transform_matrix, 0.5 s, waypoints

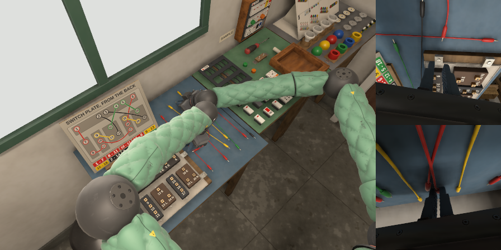R 962 -222 16, 69 14 -71, -20 98 0, 7. L 737 -80 78, 6 29 -96, -98 21 0, 17. Base. Camera 394 246 1028, 38 -35 -86, -66 -75 2
right matrix: -0.695 -0.197 0.691 0.962 -0.140 0.980 0.139 -0.222 -0.705 0.000 -0.709 0.016; gripper: 0.007
left matrix: -0.200 -0.978 0.062 0.737 -0.934 0.210 0.289 -0.080 -0.296 0.000 -0.955 0.078; gripper: 0.017
base: 0.000 0.000 0.000

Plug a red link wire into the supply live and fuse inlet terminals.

right matrix: -0.759 -0.164 0.631 0.957 -0.127 0.987 0.103 -0.223 -0.639 -0.002 -0.769 0.040; gripper: 0.000
left matrix: -0.200 -0.978 0.062 0.736 -0.934 0.210 0.289 -0.083 -0.295 0.000 -0.955 0.077
